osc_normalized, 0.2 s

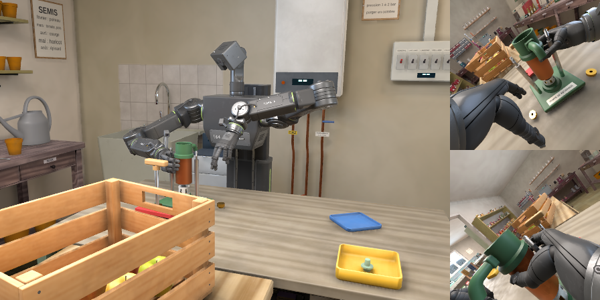R 566 27 1002, 2 100 -7, 100 -2 0, 50, tips 13 9 105, 17 71 105, 3 72 105, -11 71 102, -23 73 92. L 469 127 980, -1 -10 -99, -100 8 0, 79, tips 13 7 104, 20 -85 106, 5 -85 106, -8 -34 55, -18 -33 50. Base. Camera 1689 730 1302, -88 -43 -20, -43 90 1

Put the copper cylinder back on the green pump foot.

[-0.002, 0.000, -0.071, 0.016, -0.014, 0.000, 0.13, 0.000, 0.000, 0.000, 0.000, 0.000, 0.000, 0.000, 0.000, 0.000, 0.000, 0.000, 0.000, 0.000, 0.000, 0.000, 0.000, 0.000, 0.000, 0.000, 0.000, 0.000, -0.97, 0.000, 0.000, 0.000, 0.000, 0.000, 0.000, 0.000, 0.000, 0.000, 0.000, 0.000, 0.000, 0.000, 0.000, 0.000, 0.000, 0.000, 0.000]
